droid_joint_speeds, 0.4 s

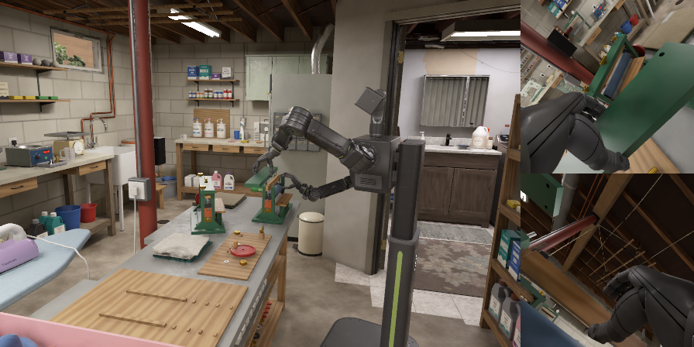R joints 31 43 -64 94 -96 -51 141, 595 -156 195, 95 26 -18, 18 5 98, 47, tips 12 9 105, 18 69 105, 3 69 105, -11 70 102, -23 72 92. L joints 132 40 -131 115 76 -65 85, 529 185 308, -3 7 -100, -98 -20 2, 62, tips 13 -3 105, 18 -77 106, 3 -77 106, -11 -77 102, -23 -72 93. Torso joints 770. Base. Camera -287 1690 667, 48 -86 -20, -87 -49 2

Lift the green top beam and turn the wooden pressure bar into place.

[0.17, -0.27, -0.06, -0.48, -0.25, -0.12, 0.30, 0.41, 0.000, 0.000, 0.000, 0.000, 0.000, 0.000, 0.000, 0.000, 0.000, 0.000, 0.000, 0.000, 0.000, 0.000, 0.000, 0.00, 0.00, 0.00, 0.00, 0.00, 0.00, 0.00, 0.42, 0.000, 0.000, 0.000, 0.000, 0.000, 0.000, 0.000, 0.000, 0.000, 0.000, 0.000, 0.000, 0.000, 0.000, 0.000, 0.000, 0.000, 0.000, 0.000]
